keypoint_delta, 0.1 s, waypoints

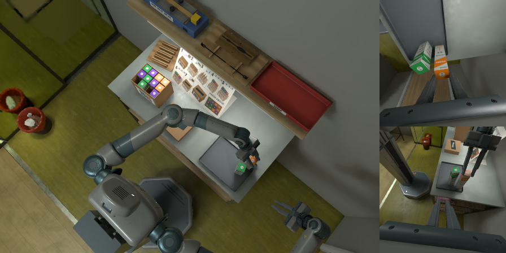R 351 1461 16, -44 82 37, 65 0 76, 16. L 273 1532 241, 37 87 -34, 67 0 74, 40. Base. Camera 1723, -5 96 28, 100 5 0

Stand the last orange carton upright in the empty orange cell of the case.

R500500501500499498499499499 L489470519499500499505500505 B500500500
